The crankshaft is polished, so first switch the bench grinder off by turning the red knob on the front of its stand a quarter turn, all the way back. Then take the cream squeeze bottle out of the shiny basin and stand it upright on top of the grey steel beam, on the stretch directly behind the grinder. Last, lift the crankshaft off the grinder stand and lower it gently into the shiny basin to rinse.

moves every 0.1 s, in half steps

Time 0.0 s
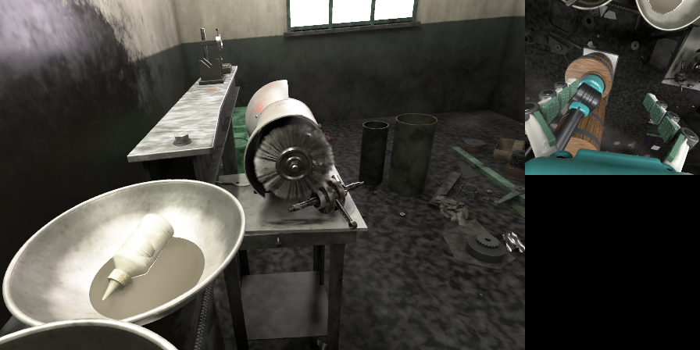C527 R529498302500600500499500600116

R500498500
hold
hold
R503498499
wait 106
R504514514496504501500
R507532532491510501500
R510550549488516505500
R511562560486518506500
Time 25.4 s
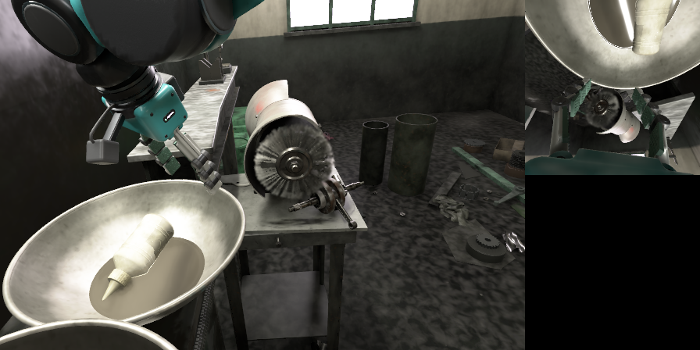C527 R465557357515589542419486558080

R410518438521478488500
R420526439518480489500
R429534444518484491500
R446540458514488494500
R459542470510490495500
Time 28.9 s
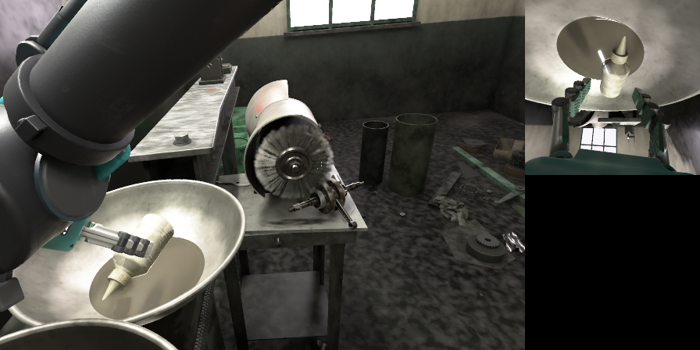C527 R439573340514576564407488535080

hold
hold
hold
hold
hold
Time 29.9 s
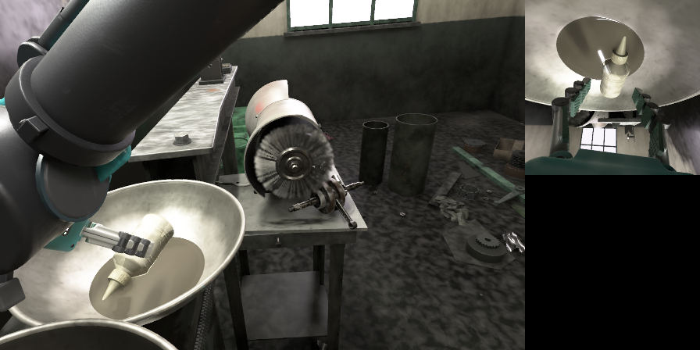C527 R439574341514576564407488535080

R505534531
R506538533497498501500
R509536532
R509530526
R505520518
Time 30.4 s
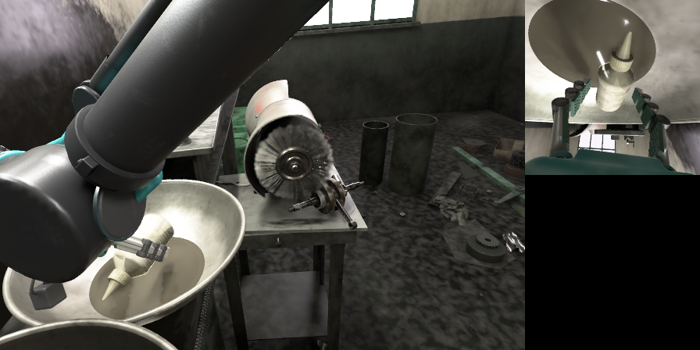C527 R441584349513576563407487534080

R504514514
hold
hold
R503496499500500500477
hold
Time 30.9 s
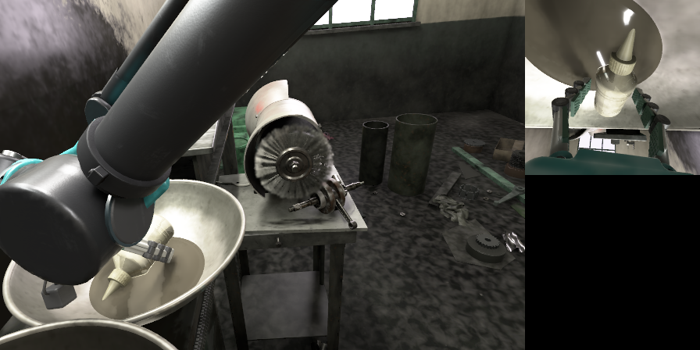C527 R441586351513576563407488534080

hold
hold
hold
hold
hold
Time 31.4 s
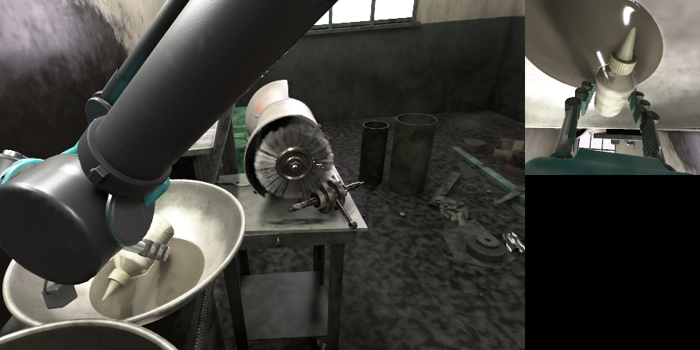C527 R441586351513576563407488534059

hold
hold
hold
hold
R499482496
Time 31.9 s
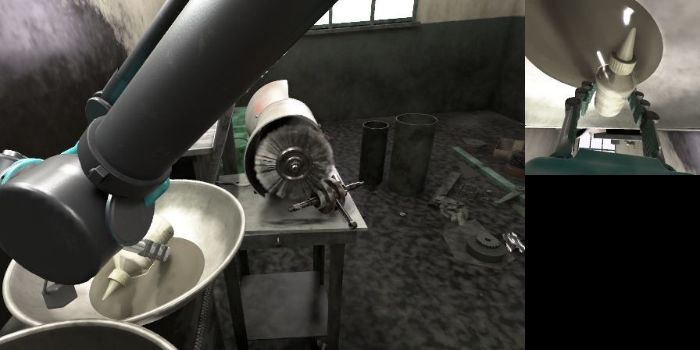C527 R441586351513576563407488534059

R495462494499500502500
R495444496495502503500
R494432505490502505500
R495426524482504511500
R496426541474506515500
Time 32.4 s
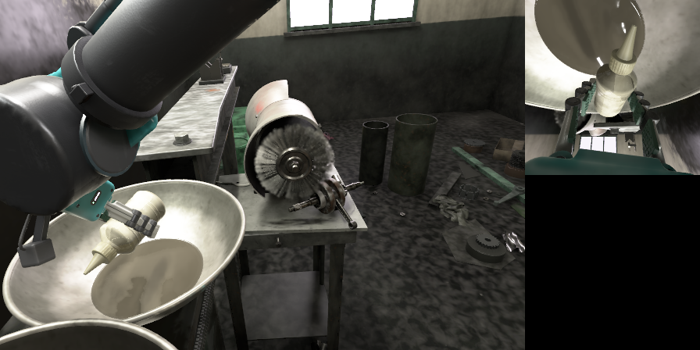C527 R439574352512580559408487536059

R497434551469508518500
R495440555471510520500
R497444558472510523500
R496446560472510523500
R497444562472510523500
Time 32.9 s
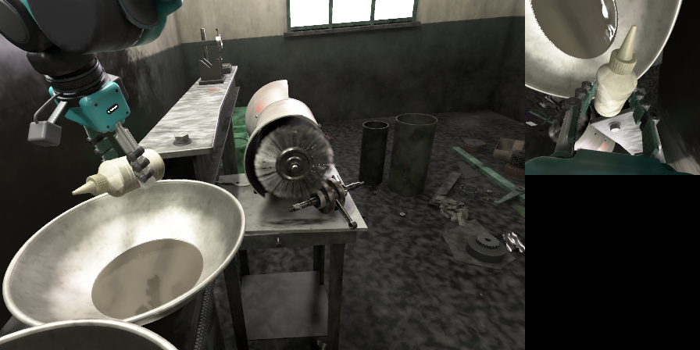C527 R438557368499595531415483549059

R497444564472510523500
R496444566471510525500
R496446568473510525500
R497450570474510523500
R498456575474510523500
